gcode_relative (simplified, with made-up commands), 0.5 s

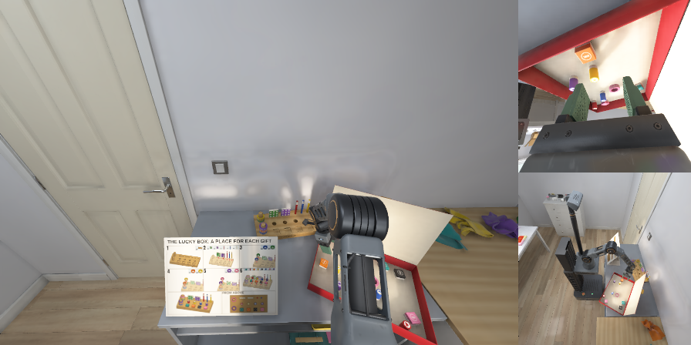R 514 -143 121, -15 -35 -93, 81 -58 8, 55. Base. Camera 29 167 808, 85 1 -53, 1 -100 0

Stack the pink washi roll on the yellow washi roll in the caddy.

G91 G1 X-59.0 Y-115.1 Z-8.5 A-3.4 B5.0 C13.3 S55.0
